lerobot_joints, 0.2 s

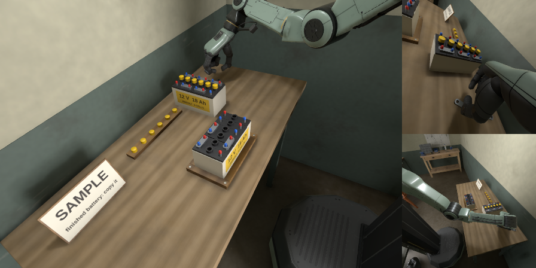R joints 27 39 57 36 -88 -77, 695 -176 64, -2 1 -100, 63 78 0, 10, tips 22 36 129, 24 77 131, 8 52 89, -13 49 80. Torso joints 678. Base. Camera 279 571 539, 42 -58 -70, -85 -52 -9
{"j1.pos": 27.2, "j2.pos": 38.7, "j3.pos": 56.7, "j4.pos": 36.2, "j5.pos": -88.5, "j6.pos": -76.8, "grip.pos": 8, "thumb_x.pos": 22.4, "thumb_y.pos": 35.8, "thumb_z.pos": 128.9, "index_x.pos": 23.7, "index_y.pos": 77.1, "index_z.pos": 130.7, "middle_x.pos": 8.2, "middle_y.pos": 52.2, "middle_z.pos": 89.3, "ring_x.pos": -13.3, "ring_y.pos": 48.7, "ring_z.pos": 79.5, "t1.pos": 677.8, "forward.pos": 0.0, "left.pos": 0.0, "turn_left.pos": 0.0}

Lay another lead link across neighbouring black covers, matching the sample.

{"j1.pos": 27.6, "j2.pos": 40.2, "j3.pos": 49.7, "j4.pos": 36.3, "j5.pos": -84.0, "j6.pos": -81.9, "grip.pos": 8, "thumb_x.pos": 22.4, "thumb_y.pos": 35.8, "thumb_z.pos": 128.9, "index_x.pos": 23.7, "index_y.pos": 77.1, "index_z.pos": 130.6, "middle_x.pos": 8.2, "middle_y.pos": 52.2, "middle_z.pos": 88.9, "ring_x.pos": -13.3, "ring_y.pos": 49.0, "ring_z.pos": 79.5, "t1.pos": 677.8, "forward.pos": 0.0, "left.pos": 0.0, "turn_left.pos": 0.0}
